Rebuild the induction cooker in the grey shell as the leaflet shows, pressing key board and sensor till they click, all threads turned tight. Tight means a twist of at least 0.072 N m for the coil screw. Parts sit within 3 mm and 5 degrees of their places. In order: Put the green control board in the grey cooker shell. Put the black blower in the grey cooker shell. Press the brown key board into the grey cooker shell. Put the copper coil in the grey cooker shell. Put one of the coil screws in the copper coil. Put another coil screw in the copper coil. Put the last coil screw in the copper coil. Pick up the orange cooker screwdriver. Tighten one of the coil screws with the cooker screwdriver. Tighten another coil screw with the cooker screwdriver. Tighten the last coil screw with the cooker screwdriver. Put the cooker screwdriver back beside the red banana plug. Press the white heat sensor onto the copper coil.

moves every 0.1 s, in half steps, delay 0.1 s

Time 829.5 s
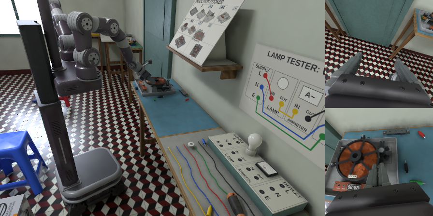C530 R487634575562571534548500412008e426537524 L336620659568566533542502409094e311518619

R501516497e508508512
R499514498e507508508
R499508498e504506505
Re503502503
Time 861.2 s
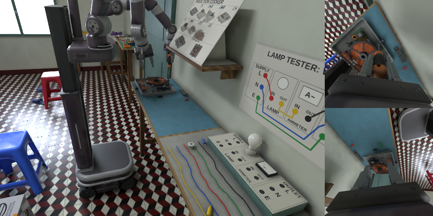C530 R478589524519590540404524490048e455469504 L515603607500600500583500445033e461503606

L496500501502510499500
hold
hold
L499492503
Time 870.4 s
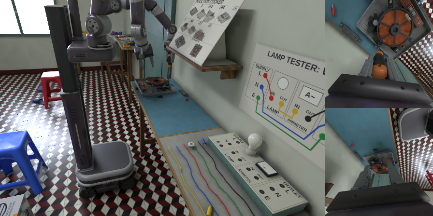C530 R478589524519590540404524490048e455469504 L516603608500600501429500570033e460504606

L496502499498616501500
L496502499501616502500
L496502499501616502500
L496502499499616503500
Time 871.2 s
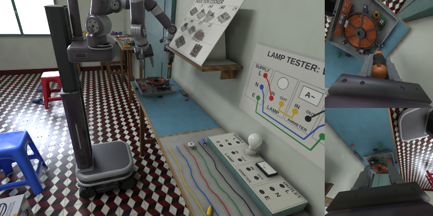C530 R478589524519590540404525490048e455469504 L516603607501600500582499557033e460504606

L494502502501616502500
L494502502501616502500
L494502502500618500500
L495502504500608500500
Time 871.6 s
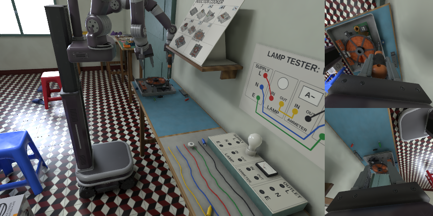C530 R478589524519590540404524490048e455469504 L516603607500600500596500473033e460504606

L497502503500568500500
hold
hold
L496502501502502499500
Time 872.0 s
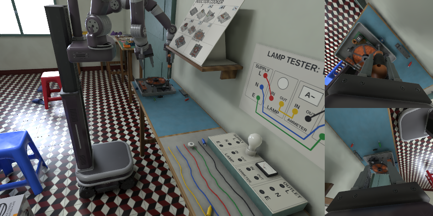C530 R478589524519590540404525490048e455469504 L515603608500600500578500437033e460504606

hold
hold
L497494503
L497486503500492500500
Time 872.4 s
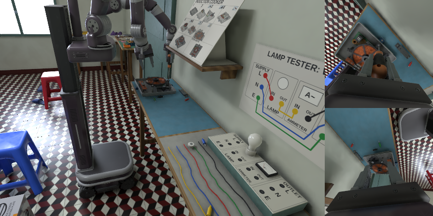C530 R478589524519590540404524490048e455469504 L515603607500600500578500437033e460504606

L498486501500452500500
L497492499502408499500
L498496501502390499500
L498498501500386500500
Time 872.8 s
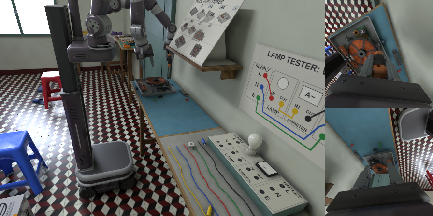C530 R478589524519590540404524490048e455469504 L515602608500600501598500480033e460503606

L498498501500388500500
L498498501500386500500
L498498501500386500500
L498498501500386500500
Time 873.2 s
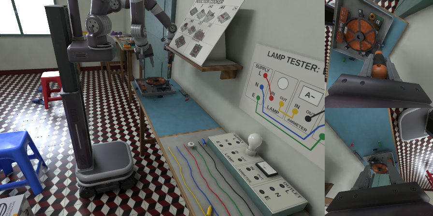C530 R478589524519590540404524490048e455469504 L516602607500600500579500562033e460503606

L498498501502386499500
L499498503502386499500
L499498503499386498500
L497498503499386498500
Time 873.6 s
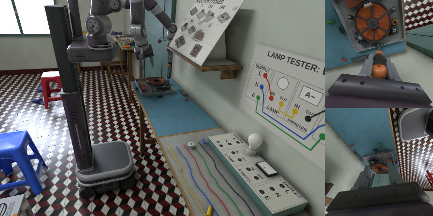C530 R478589524519590540404524490048e455469504 L516602608499600501503499600033e460503606

L496498501500386500500
L496498501500386500500
L496498501502386499500
L496496501502386499500
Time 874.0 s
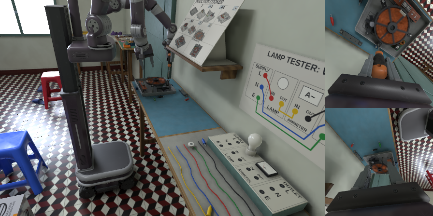C530 R478589524519590540404524490048e455469504 L516602608499600500424499565033e460503606

L498496501501386497500
L496498501501386497500
L496498501499388498500
L496498501500386500500
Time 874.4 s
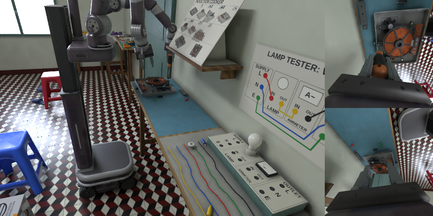C530 R478589524519590540404524490048e455469504 L515602608500600500401500484033e459503606

L496498501500386500500
L498498501502392499500
L498506501502434499500
L496514499499488498500
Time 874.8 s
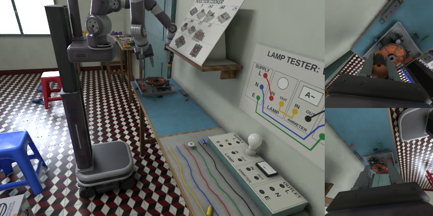C530 R478589524519590540404524490048e455469504 L515602608499600500443500418033e460503606

L496510499499546498500
L498502501500592500500
L499502503501612502500
L499502503498614501500
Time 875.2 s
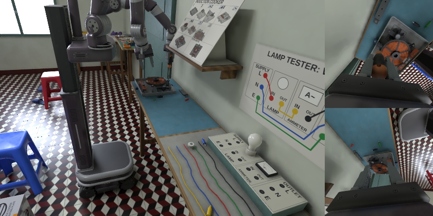C530 R478589524519590540404525490048e455469504 L515603608500600501414500449033e460504606

L498502501498616501500
L498502501500618500500
L497502499500618500500
L498502501500616500500
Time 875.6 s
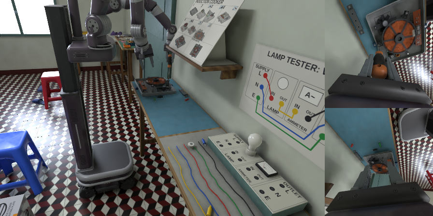C530 R478589524519590540404525490048e455469504 L516603608500600500406500534033e460505606

L498502501499616503500
L498502501499616503500
L496502499500616500500
L496502499500616500500
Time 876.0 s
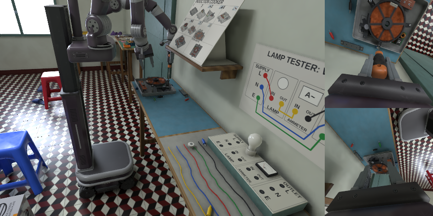C530 R478589524519590540404524490048e455469504 L516603608500600500466500594033e460505606

L496502499501616502500
L496502499501616502500
L496502501499616503500
L494502502499616503500
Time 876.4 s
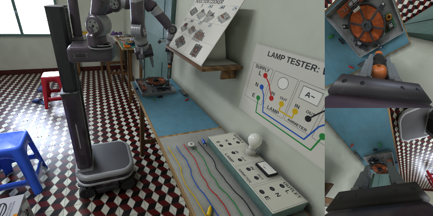C530 R478589524519590540404524490048e455469504 L516603607500600500551500586033e460505606

L494502500500616500500
L494502500500616500500
L494502502501616502500
L496502501501616502500
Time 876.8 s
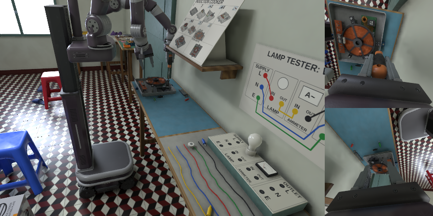C530 R478589524519590540404525490048e455469504 L516603607500600500599500516033e460505606

L494502502501616502500
L494502502500608500500
L494502502500568500500
L496502501500524500500
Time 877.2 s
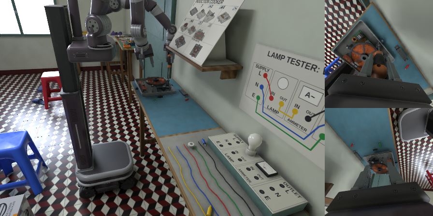C530 R478589524519590540404525490048e455469504 L515603607500600500580500441033e460504606

hold
hold
L496494501
L496486501500494500500
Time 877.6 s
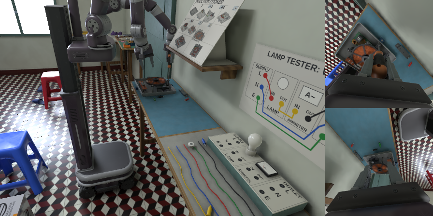C530 R478589524519590540404524490048e455469504 L515603607500600500578500437033e460504606

L498486501501452502500
L498492501500408500500
L498496501502390499500
L498496501502386499500
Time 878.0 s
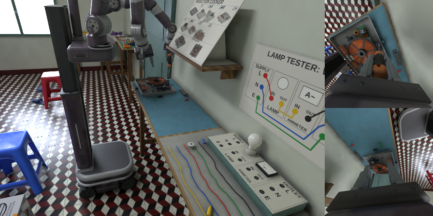C530 R478589524519590540404524490048e455469504 L515602608500600500598500479033e459503606

L500498500500386500500
L500498500500388500500
L498498501502388499500
L496498501502386499500
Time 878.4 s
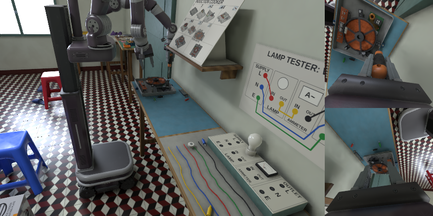C530 R478589524519590540404524490048e455469504 L516602607499600500579500562033e459504606

L497498503499386498500
L499498503499384498500
L498498501500386500500
L496498501500386500500
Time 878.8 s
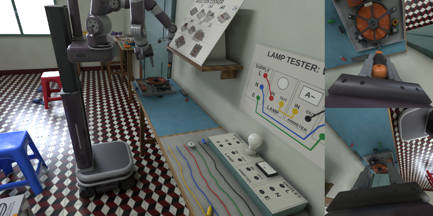C530 R478589524519590540404524490048e455469504 L516602608500600500502500600033e459504606

L496498501502386499500
L497498503502386499500
L496498501499388498500
L496498501499386498500
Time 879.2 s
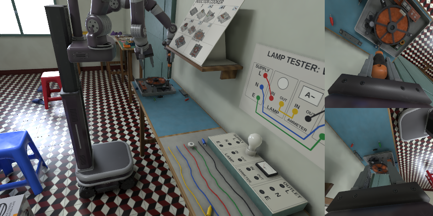C530 R478589524519590540404524490048e455469504 L516602608500600500424499565033e459504606

L498496501502386499500
L498498501502386499500
L496498501499386498500
L496498501499386498500
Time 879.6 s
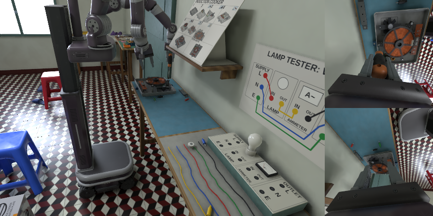C530 R478589524519590540404524490048e455469504 L516602608500600500401500484033e459504606

L496498501502386499500
Re500500500 L496500501502392499500e506496500
L498506501500434500500
L498512501500486500500
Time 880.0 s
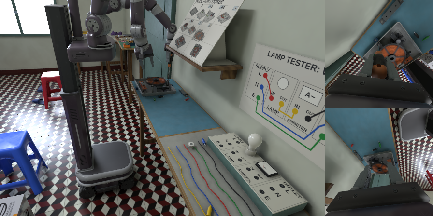C530 R478589524519590540404525490048e455469504 L515602608500600500443500418033e460503606

L498510501500546500500
L496502501500592500500
L496502501500612500500
L498502501498614501500
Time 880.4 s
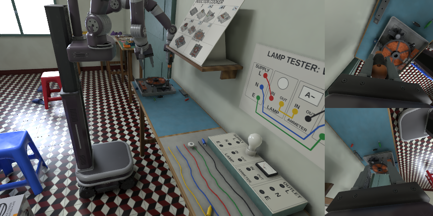C530 R478589524519590540404525490048e455469504 L515603608500600501414500449033e460504606

L498502501498614501500
L498502501498616501500
L497502499500618500500
L497502499500616500500
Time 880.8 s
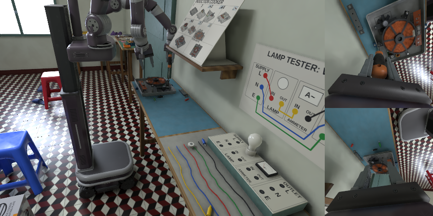C530 R478589524519590540404524490048e455469504 L516603608500600500406500533033e460504606

L497502499499616503500
L496502501499616503500
L496502499498616501500
L496502499500616500500
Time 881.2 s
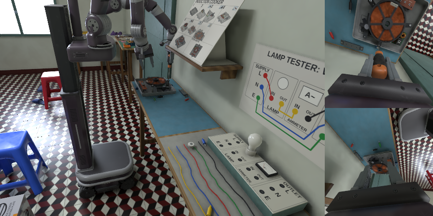C530 R478589524519590540404524490048e455469504 L516603608500600500465500594033e460504606

L496502499501616502500
L496502499501618502500
L496502501501616502500
L494502502501616502500
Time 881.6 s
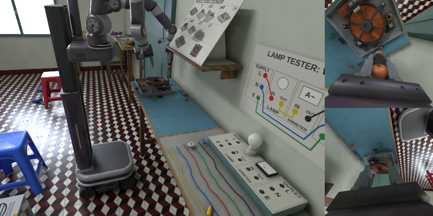C530 R478589524519590540404524490048e455469504 L516604607500600500550500586033e460504606

L494502502500616500500
L494502502500616500500
L496502501501616502500
L496502501501616502500
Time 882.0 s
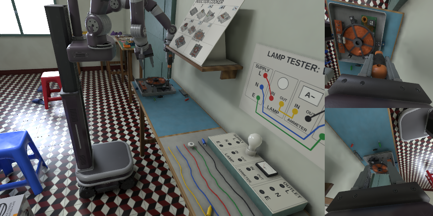C530 R478589524519590540404525490048e455469504 L516604607500600500599500517033e460504606

L494502502500618500500
L494502502500608500500
L496502501500566500500
L496502501502524499500
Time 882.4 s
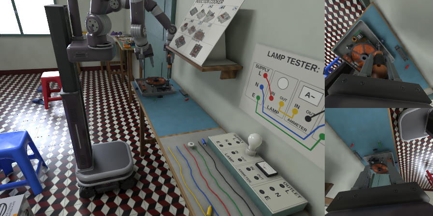C530 R478589524519590540404525490048e455469504 L515604607500600500581500441033e460504606

L496502501502506499500
hold
hold
L497494503
L497486503500494500500
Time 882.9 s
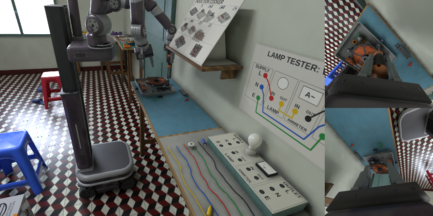C530 R478589524519590540404525490048e455469504 L515604607500600500578500437033e460504606

L499486503500452500500
L497492499500408500500
L497496499502390499500
L498498501502388499500
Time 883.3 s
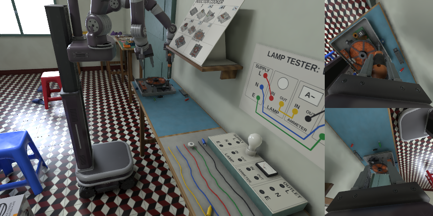C530 R478589524519590540404524490048e455469504 L515602608500600500595500469033e459503606

L498498501500388500500
L498498501500386500500
L498498501500384500500
L498498501499386498500
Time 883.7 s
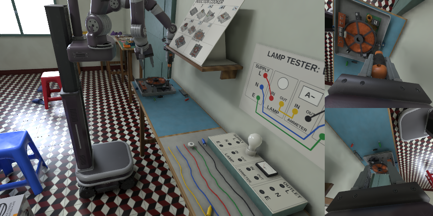C530 R478589524519590540404524490048e455469504 L515602608499600501585500553033e460503606

L499498503501386497500
L499496503502386499500
L498496501500386500500
L498498501500386500500
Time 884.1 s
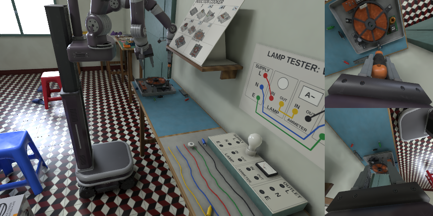C530 R478589524519590540404524490048e455469504 L516602608500600501514499599033e460503606

L497500503500386500500
L497498503499386498500
L496498501501386497500
L496498501502386499500
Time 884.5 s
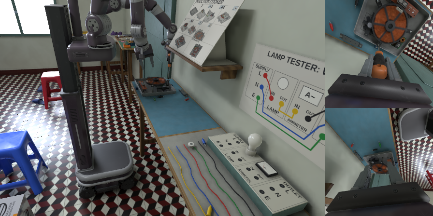C530 R478589524519590540404524490048e455469504 L516602608500600500432500573033e460504606

L496498501500386500500
L496498501499386498500
L496498501501386497500
L496496501502388499500
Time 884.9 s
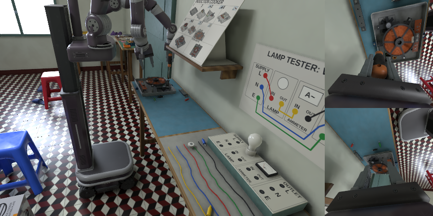C530 R478589524519590540404524490048e455469504 L516602608500600500400500494033e459504606

L496496499500386500500
L497500499500394500500
L498508501502434499500
L498512501502486499500
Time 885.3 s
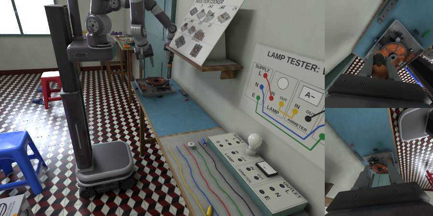C530 R478589524519590540404524490048e455469504 L515602608499600500438500421033e459504606

L498508501500546500500
L496502501498592501500
L496502501498610501500
L498502501498614501500
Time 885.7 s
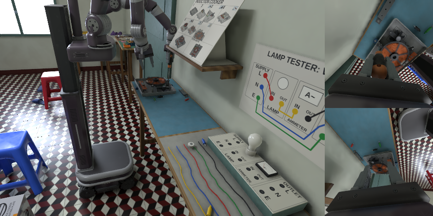C530 R478589524519590540404525490048e455469504 L516604608500600501420500440033e460505606

L498502501498616501500
L498502501498616501500
L497502499500616500500
L497502499500616500500
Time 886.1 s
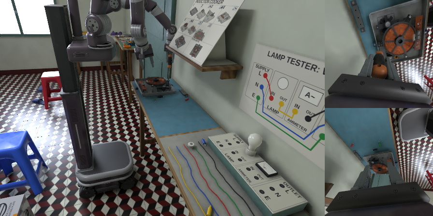C530 R478589524519590540404524490048e455469504 L516604608500600500403500523033e460505606

L496502499499616503500
L496502501499616503500
L496502501499616503500
L496502499501616502500
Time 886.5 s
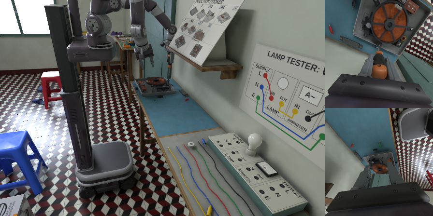C530 R478589524519590540404524490048e455469504 L516604608500600500456500590033e460505606

L496502499501616502500
L496502499501616502500
L494502502501614502500
L494502502500614500500
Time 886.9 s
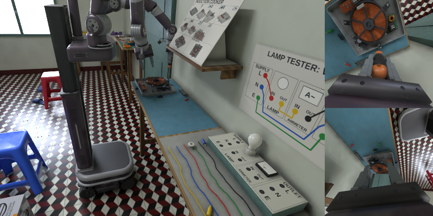C530 R478589524519590540404524490048e455469504 L516604607500600500541500591033e460505606

L494502502501614502500
L496502501501616502500
L496502501501618502500
L494502502500616500500
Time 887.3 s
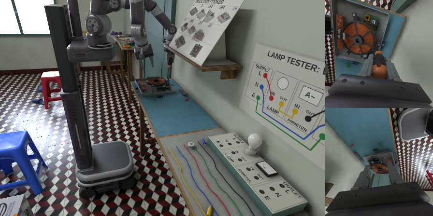C530 R478589524519590540404524490048e455469504 L516604607500600500596500527033e460505606

L494502502500616500500
L496502501500608500500
L496502501500566500500
L496502501500524500500
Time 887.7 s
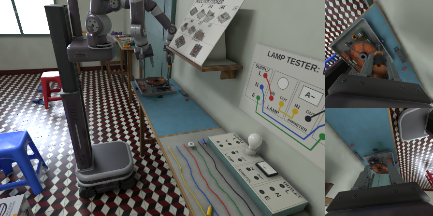C530 R478589524519590540404525490048e455469504 L515604607500600500584500445033e460505606

hold
hold
L496494501
L496486501500492500500
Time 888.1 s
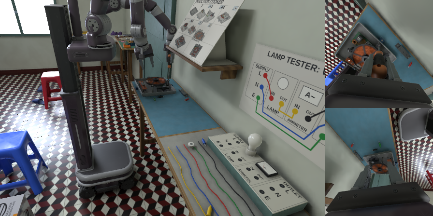C530 R478589524519590540404524490048e455469504 L515604607500600500578500437033e460505606

L498486501500452500500
L498492501502408499500
L498496501502390499500
L498498501500386500500
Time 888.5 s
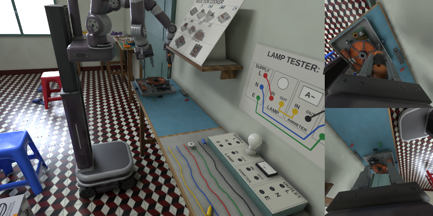C530 R478589524519590540404524490048e455469504 L515602608500600500595500469033e459503606

L498500501500386500500
L498498501500386500500
L498498501500388500500
L499498503502386499500
